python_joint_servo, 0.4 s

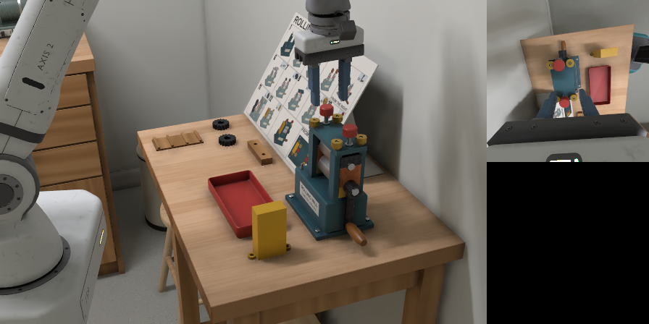R joints -21 26 86 -2 66 98, 598 198 1116, 5 -2 -100, -97 -24 -4, 43. Torso joints 528. Base. Camera 396 -794 1551, 4 87 -49, 100 -6 -3
arm.servo_j([-0.365, 0.448, 1.506, -0.036, 1.151, 1.710])
arm.gripper.move(0.043)
torso.move(0.528)
base.move(0.000, 0.000, 0.000)

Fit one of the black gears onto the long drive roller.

arm.servo_j([-0.587, 0.399, 1.657, -0.199, 0.955, 1.778])
arm.gripper.move(0.052)
